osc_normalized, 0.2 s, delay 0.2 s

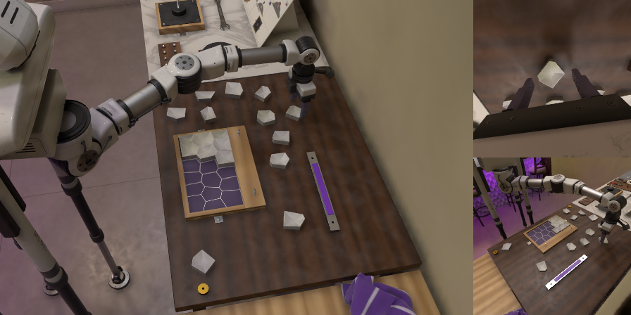R 866 319 51, 0 0 -100, 23 -97 0, 73. Base. Camera 574 -752 1154, 5 62 -78, 100 -8 0

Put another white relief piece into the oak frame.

[-0.023, 0.012, -0.052, 0.000, 0.001, 0.013, -0.33, 0.000, 0.000, 0.000]
